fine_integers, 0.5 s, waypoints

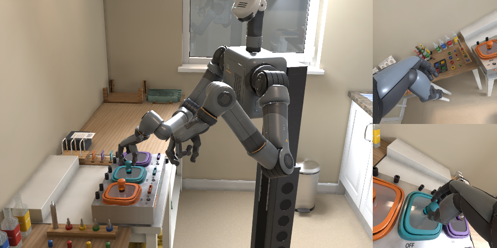R 572 -28 1015, 0 1 -100, 77 -63 0, 26, tips 17 26 124, 26 69 125, 6 68 124, -14 43 57. L 455 437 1239, 0 -1 -100, -100 -1 0, 36, tips 17 -20 124, 26 -73 124, 6 -73 124, -13 -40 67. Base. Camera 734 1464 1767, -25 -90 -36, -96 26 1
57175,-2787,101474,-28328,-13414,-135,2558,1674,2625,12380,2551,6885,12461,560,6782,12439,-1353,4264,5671,45529,43716,123923,22245,-22115,78,3601,1657,-2046,12392,2589,-7282,12443,560,-7311,12423,-1312,-4046,6674,0,0,0

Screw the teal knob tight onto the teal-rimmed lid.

57071,-3109,101472,-18382,-25430,-69,3409,1733,2141,12377,2555,7224,12452,560,7172,12429,-1354,4212,5776,45487,43609,123960,22244,-22117,79,3651,1648,-2050,12395,2595,-7312,12443,560,-7381,12426,-1316,-4045,6684,-2,0,-6
